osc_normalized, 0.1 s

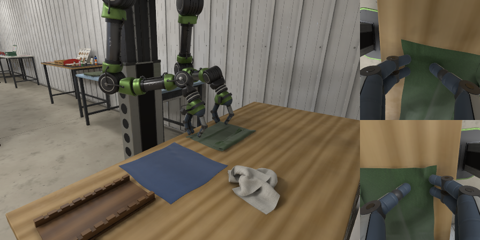R 383 -86 884, -3 0 -100, -100 0 3, 30, tips 0 -24 145, 12 23 146, -12 23 146. L 384 125 883, -3 0 -100, 100 9 -3, 30, tips 0 24 145, 12 -23 146, -12 -23 146. Base. Camera 980 -808 1279, -65 68 -34, 73 69 -1

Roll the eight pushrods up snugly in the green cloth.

[0.002, 0.000, -0.011, 0.000, 0.000, 0.000, 0.51, 0.000, 0.000, 0.000, 0.000, 0.000, 0.000, 0.000, 0.000, 0.000, 0.000, 0.001, -0.014, 0.000, 0.000, 0.000, 0.52, 0.000, 0.000, 0.000, 0.000, 0.000, 0.000, 0.000, 0.000, 0.000, 0.000, 0.000, 0.000]
